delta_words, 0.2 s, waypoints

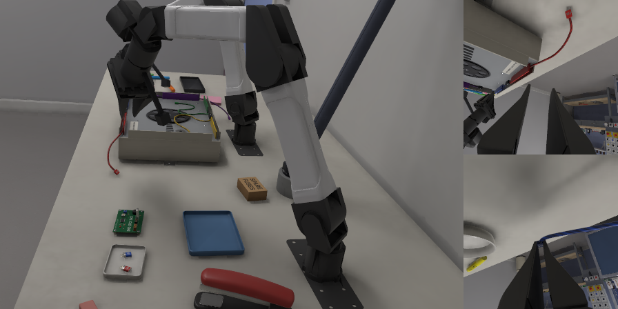R -291 432 1503, -55 82 16, -32 -2 -95, 8. L -194 342 991, -34 77 54, -84 0 -54, 26. Camera 489, 4 39 92, 99 -10 0

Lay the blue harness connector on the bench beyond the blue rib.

R right 2 down 20 near 6 ccw 7 tipleft 1 close 5 L right 0 tipaway 0
